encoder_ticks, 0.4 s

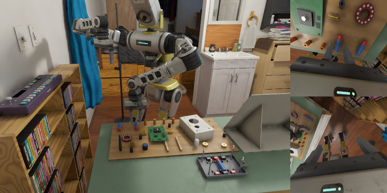R joints 111 41 -86 123 -67 96 -96, 320 -118 327, 0 0 -100, 0 -100 0, 110. L joints 89 40 -119 112 -102 63 119, 374 162 56, -1 0 -100, 70 -71 -1, 31. Torso joints 418. Base. Camera 1013 748 569, -71 -58 -40, -63 78 0
3309,2509,1071,3447,1286,3139,958,110,3062,2508,696,3318,886,2769,3398,31,418,0,0,2048

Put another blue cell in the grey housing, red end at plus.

3309,2510,1071,3447,1286,3139,957,110,3059,2508,695,3319,878,2766,3404,31,418,0,0,2048
